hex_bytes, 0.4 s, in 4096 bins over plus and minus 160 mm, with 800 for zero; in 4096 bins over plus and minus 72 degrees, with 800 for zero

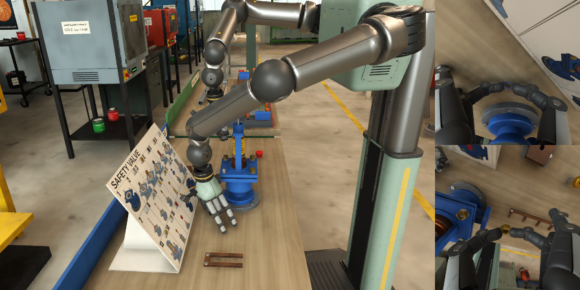R -4 475 1134, 9 99 4, -34 -1 94, 11, tips 0 -18 130, 23 78 145, 0 10 130, -23 84 143. L -41 649 907, 12 99 7, -58 1 82, 12, tips 0 17 129, 23 -97 134, 0 -13 131, -23 -89 139. Base. Camera 1434, -2 40 91, 100 4 0

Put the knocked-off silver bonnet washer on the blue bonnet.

800800800800800800FFF8008008008008008008008008008008008007AB80161F7FD8017F9FFF80080080080083D824800800800800831818800800800
